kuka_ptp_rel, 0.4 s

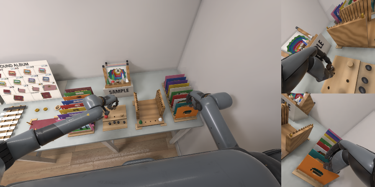R joints -23 25 2 124 22 -63 6, 427 -364 167, 0 0 -100, 100 1 0, 13, tips 17 32 124, 25 62 125, 6 62 125, -13 40 67. L joints 27 51 -66 100 27 -33 33, 521 123 83, 1 -1 -100, -79 61 -1, 9, tips 16 -28 124, 25 -62 125, 6 -44 67, -13 -41 60. Torso joints 833. Base. Head -8 55. Camera 122 -10 777, 57 -8 -82, -14 -99 0

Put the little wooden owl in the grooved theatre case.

R: PTP_REL {A1 0.08, A2 0.01, A3 -0.03, A4 -0.01, A5 -0.03, A6 -0.07, A7 0.04}
L: PTP_REL {A1 -2.75, A2 0.08, A3 0.90, A4 14.32, A5 -8.18, A6 -12.79, A7 8.52}
L: GRIP(0.0)
